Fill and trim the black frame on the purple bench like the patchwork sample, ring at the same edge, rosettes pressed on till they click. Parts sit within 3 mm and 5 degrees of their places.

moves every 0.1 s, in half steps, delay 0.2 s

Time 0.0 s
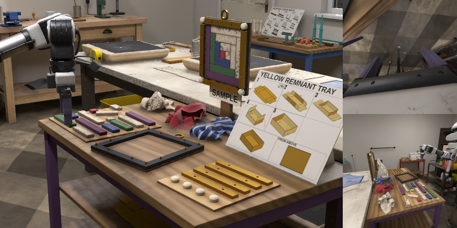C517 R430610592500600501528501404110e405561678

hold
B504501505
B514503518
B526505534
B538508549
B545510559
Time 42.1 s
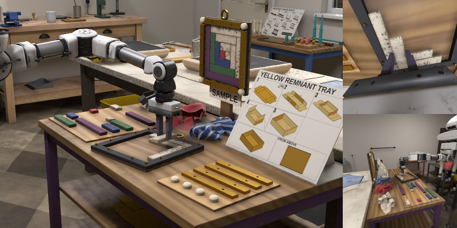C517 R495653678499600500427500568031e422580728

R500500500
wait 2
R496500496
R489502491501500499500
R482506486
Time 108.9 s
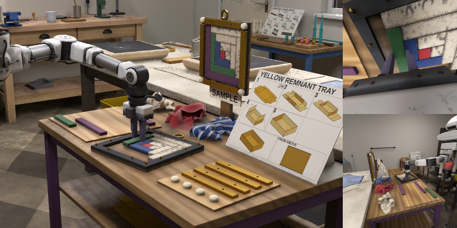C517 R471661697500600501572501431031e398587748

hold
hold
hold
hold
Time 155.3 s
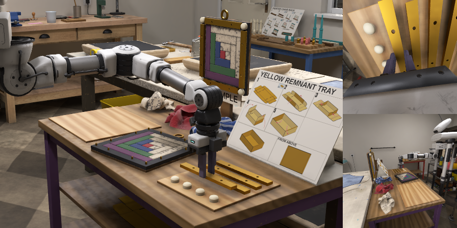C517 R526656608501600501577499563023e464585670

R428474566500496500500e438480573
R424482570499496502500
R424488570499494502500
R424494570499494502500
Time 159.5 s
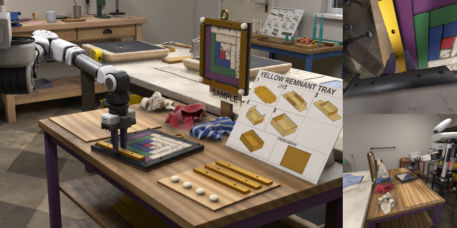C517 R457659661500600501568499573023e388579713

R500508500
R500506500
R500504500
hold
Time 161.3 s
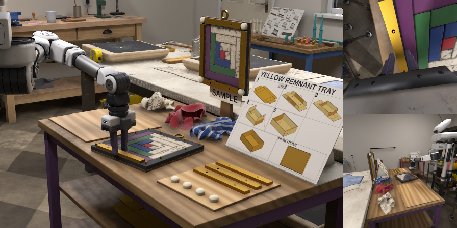C517 R457659660500600501568499573030e388579713

R557462465500502500500
R574468456500504500500
R581476450498504499500
R586484446498504499500
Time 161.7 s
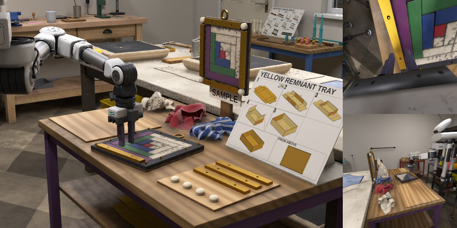C517 R465651656500600501569499573030e398575712

R588488445500504500500
R590492446500506500500
R589496448
R587500447500504500500
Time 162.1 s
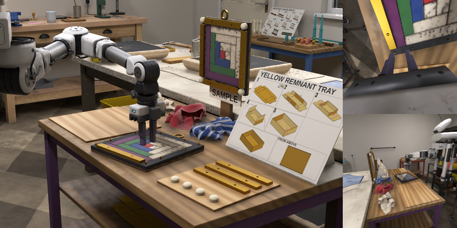C517 R482647646500600501571499571030e420574706

R587502447500506500500
R589506448498506499500
R589508448498504499500
R589512448501504498500
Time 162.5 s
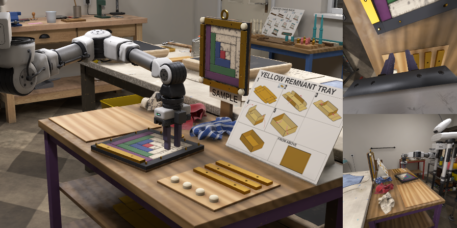C517 R504646633499600501574500568030e440576695

R586514449501504498500
R579518454501504498500
R571520461
R558522468498502499500
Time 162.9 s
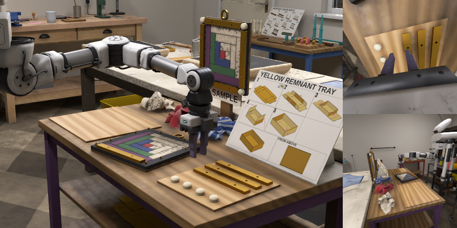C517 R523648621499600500576500565030e456580680

R543522475
R528518486
R515512492501500498500
hold
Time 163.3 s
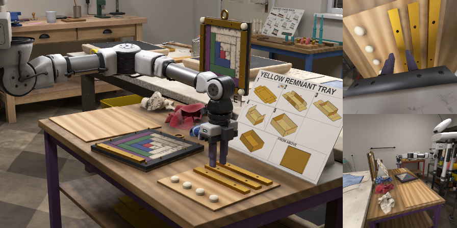C517 R536652614499600499577501564030e465584668

R503502499
R502500501
hold
hold
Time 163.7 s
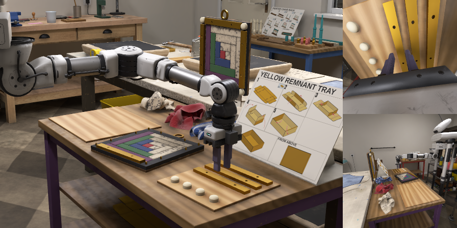C517 R539654613500600500577500564030e467585666

R499504502
R496512503503502499500
R495524504
R498532504
R498532504
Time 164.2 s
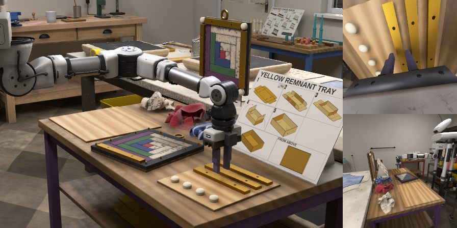C517 R538656613500600501578499563030e466585666

R499528502502500501500
R500520500
R500512500
R500506500
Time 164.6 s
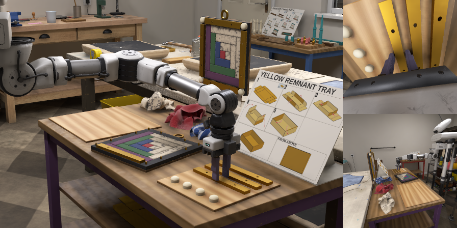C517 R538662614500600502578499563030e467588666

hold
R500500500500500500470
hold
hold
hold
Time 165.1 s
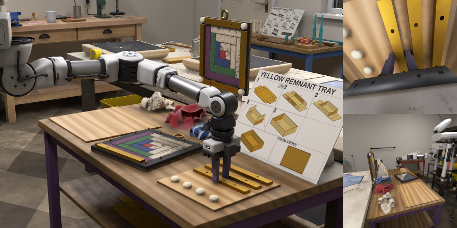C517 R538663614500600502578499563030e467589665

hold
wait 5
R500492500
R499482502
R496468507
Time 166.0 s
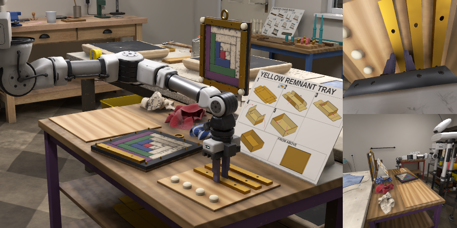C517 R538663614500600502577499563023e467589665

R494456515
R485450537500498500500
R474452561
R467462582498496499500e451486571
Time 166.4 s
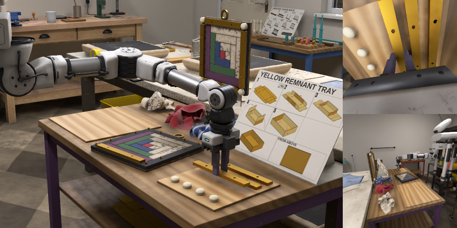C517 R537657615500600502577499563023e466585667

R461470593e445490573
R460480596499496502500
R459486598499494502500
R460492599499494502500
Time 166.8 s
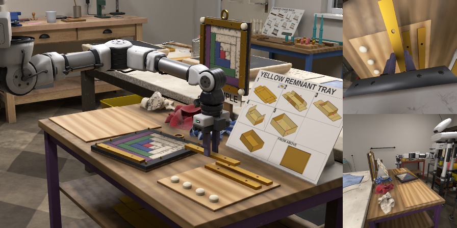C517 R530648632501600501576499565023e456581682

R459496601500494500500
R458500600500494500500
R459504598500494500500
R460508599500494500500
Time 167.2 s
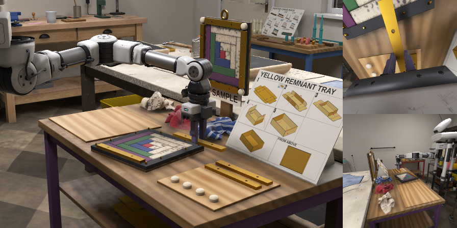C517 R521646653500600501573499568023e441579695

R459512598500494500500
R461516590
R465518581499498502500
R473522567499496502500
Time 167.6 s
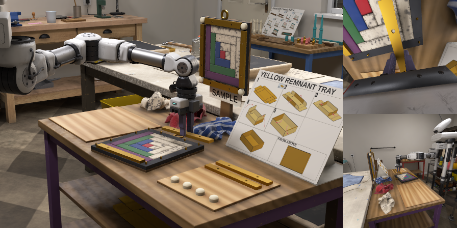C517 R513647672501600500570499571023e427579704

R480522550
R487518532
R493512517
R496506507
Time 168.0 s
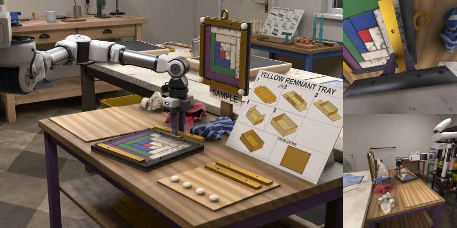C517 R505652690500600499568501573023e418582708

hold
hold
hold
hold
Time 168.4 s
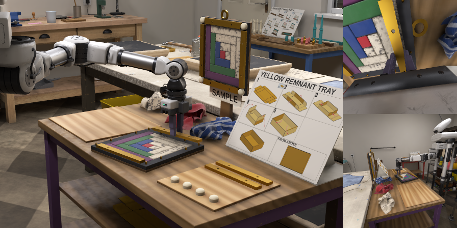C517 R504654692500600500569500573023e417582708

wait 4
R499500506
R498500512
R495502522
R493502530503502499500
R494502533
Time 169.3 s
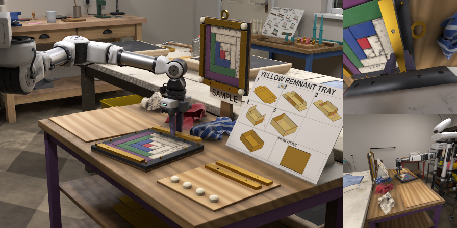C517 R504654694500600500568500573023e416582709

R494502533
R493504530
R492506528
R494506524502500501500
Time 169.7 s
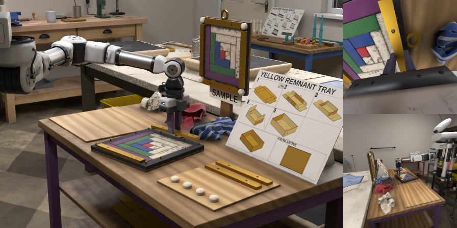C517 R503654700500600501569499572023e414583709

R496508520
R498510512
R498510504
R500508500
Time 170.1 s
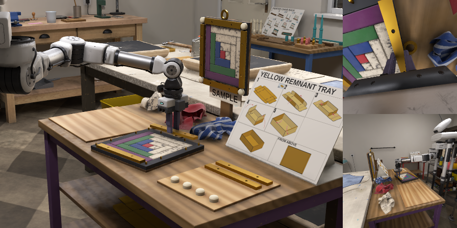C517 R501656706500600501569499572023e413583710

R500506500
R500506500
R500506500
R500506500
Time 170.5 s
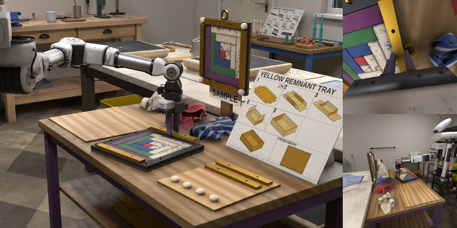C517 R501658706500600501569499572023e413584710

R502508501
R502510501
R502508501
hold
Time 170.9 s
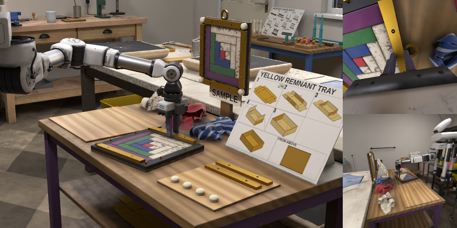C517 R501659706499600501569499572023e413585710

hold
R500502500500500500510
R500502500500500500507
hold
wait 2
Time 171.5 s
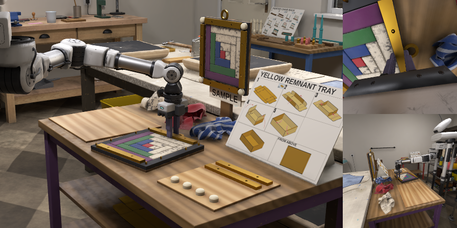C517 R501660706499600501569500572023e413585710

hold
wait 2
R500492500
R501482498
R506470492
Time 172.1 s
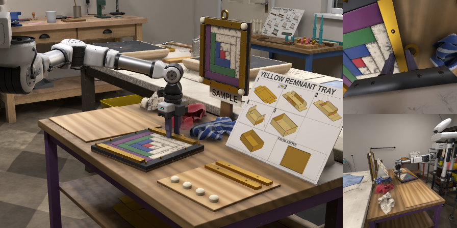C517 R501660706499600501569499572030e413586710

R514460483
R527460462500502500500
R540464442
R553470426498504499500
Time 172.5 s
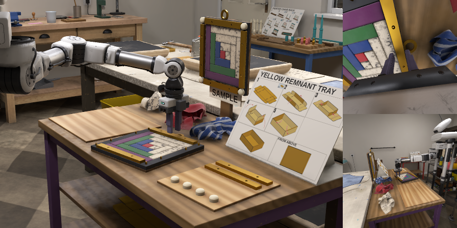C517 R502656705499600501569499572030e414582709

R557476419
R559484416500504500500
R561488412500504500500
R561492412500504500500
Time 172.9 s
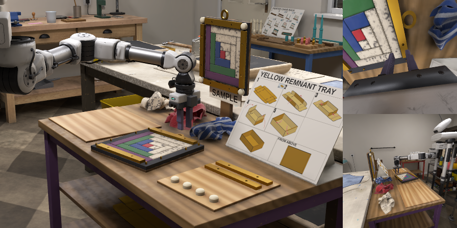C517 R513648690500600501570500571030e425579705

R560496414500504500500
R562500415500506500500
R562502413498506499500
R561506412498504499500
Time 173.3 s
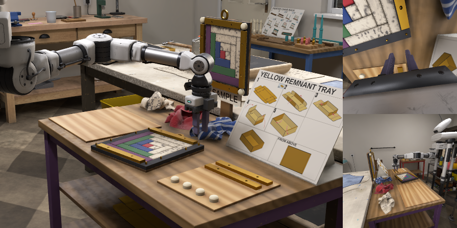C517 R527646671499600501573500569030e441579695

R560508414500504500500
R559510416501504498500
R559514416501504498500
R555518423500504500500
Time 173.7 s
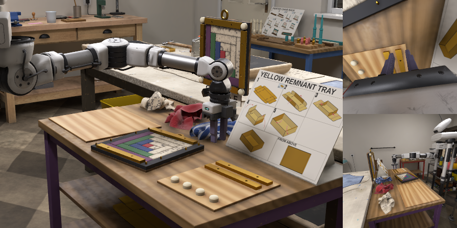C517 R540646652499600500575501566030e456581681

R549520431
R539520444499502497500
R530520457
R519516474
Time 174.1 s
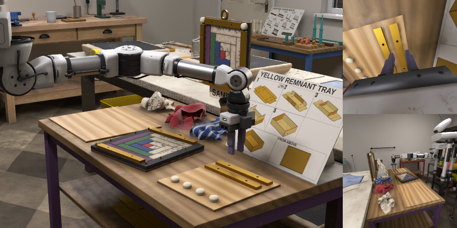C517 R551649636499600500577501564030e468585663

R511512483
R506506494500500500500
hold
hold
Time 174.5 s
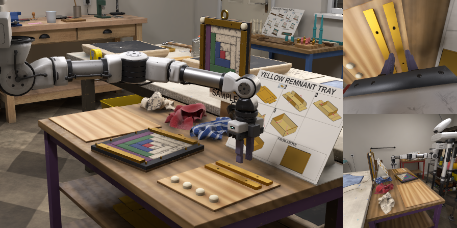C517 R557653628500600500577500563030e471587655

hold
hold
R499504502
R497510505502500501500
R494522506
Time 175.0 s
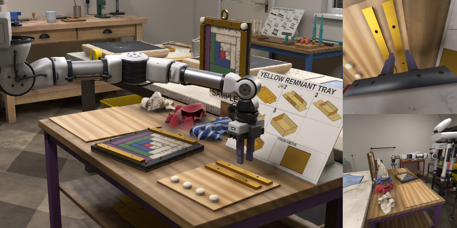C517 R558654628500600500577500563030e472588655

R495530504503500499500
R498532504
R499528502
R500520500
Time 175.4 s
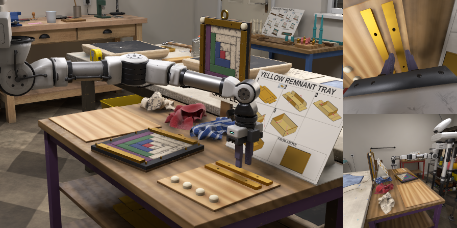C517 R557658629500600501577499563030e471589655

R500512500
R500506500
hold
R500500500500500500470
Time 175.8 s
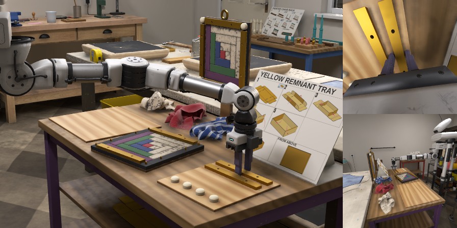C517 R557662629500600502577499563030e471592655

hold
hold
hold
hold
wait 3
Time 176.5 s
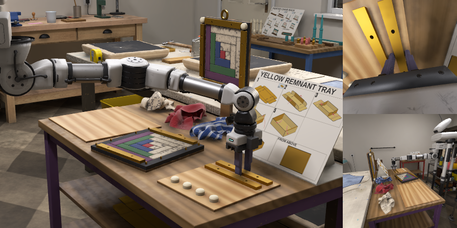C517 R557663629500600502577499563024e471592655

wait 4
R500492500
R499482502
R494466503500502500500
R486456506500506500500
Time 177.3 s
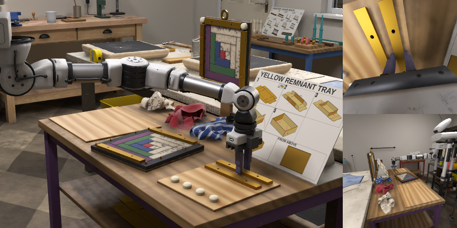C517 R557662629500600502577499563023e471592655

R467452514500516500500
R449456523499526502500
R441464525497532501500
R438474526497536501500
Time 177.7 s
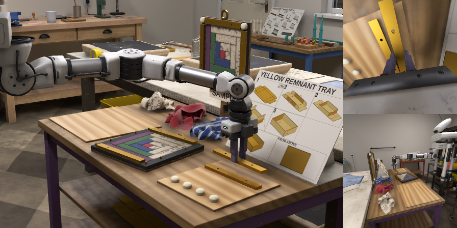C517 R551653631501600502583498556023e469586662

R441484525499538502500e459490560
R444488524500538500500e459498555
R447492523500536500500e459498551
R449492523499536502500e464496542
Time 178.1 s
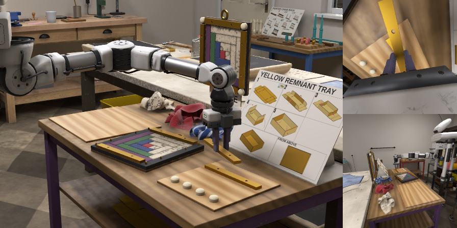C517 R538648637501600501595499532023e459582677

R450496521499536502500e463496539
R452498522500536500500e461494538
R452498522500538500500
R450498521499538502500
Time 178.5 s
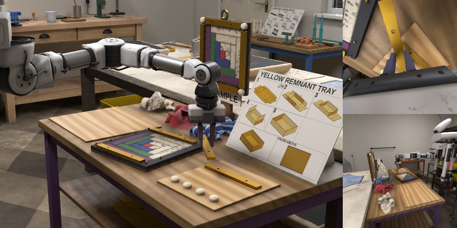C517 R528647641501600501600499509023e451581687

R450500521499536502500
R450502521500536500500
R449504523500536500500
R447504522500536500500
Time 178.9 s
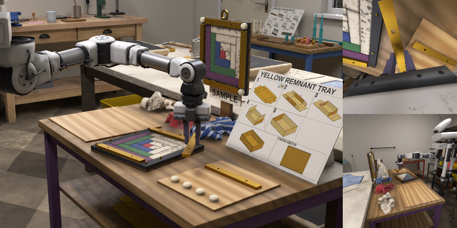C517 R517646646501600500598500480023e442580695

R445508523500536500500
R443510526499536502500
R440512527499534502500
R441516525500530500500
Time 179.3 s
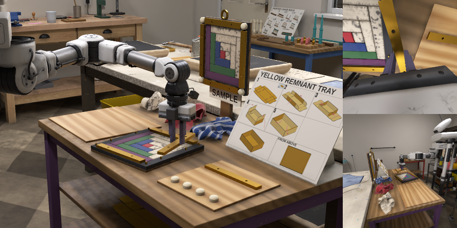C517 R504648651501600500587499451023e431580702

R447518522502526501500
R457520520502520501500
R472518514500510500500
R483514507
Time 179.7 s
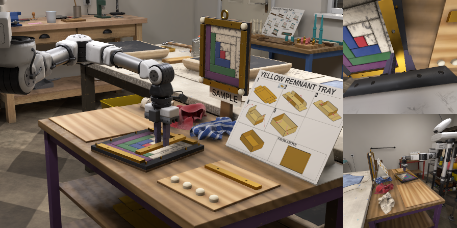C517 R493651656500600500576500434023e419581707

R492508502
hold
hold
hold
